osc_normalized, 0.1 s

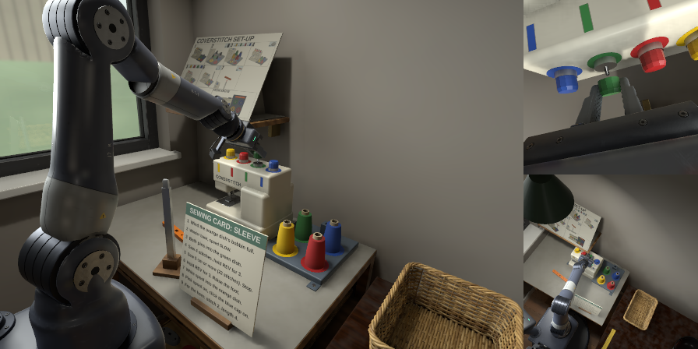R 620 75 279, 79 -1 -61, 0 100 -1, 29. Base. Camera -62 -491 520, 73 59 -33, 64 -77 4

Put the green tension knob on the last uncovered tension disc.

[0.002, 0.002, -0.017, 0.000, 0.000, 0.000, 0.59, 0.000, 0.000, 0.000]
